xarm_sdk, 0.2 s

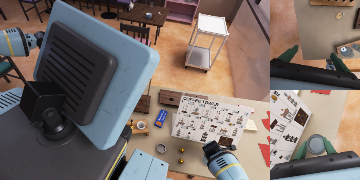R 422 -575 126, 41 -40 -82, -70 -72 0, 52. L 376 436 360, 0 0 -100, 0 -100 0, 110. Base. Camera -72 -247 993, 62 25 -74, 42 -91 5
right.set_servo_cartesian([421.7, -574.8, 126.0, -179.9, -34.7, -44.3])
right.set_gripper_position(401)
left.set_servo_cartesian([376.0, 435.6, 359.7, -180.0, -0.2, 0.1])
left.set_gripper_position(850)
base.move(0.0, 0.0, 0.0)

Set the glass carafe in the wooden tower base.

right.set_servo_cartesian([421.1, -557.5, 132.0, -179.9, -34.7, -42.3])
right.set_gripper_position(362)
left.set_servo_cartesian([375.9, 435.8, 359.8, -180.0, -0.3, 0.1])
base.move(0.0, -0.2, 0.0)
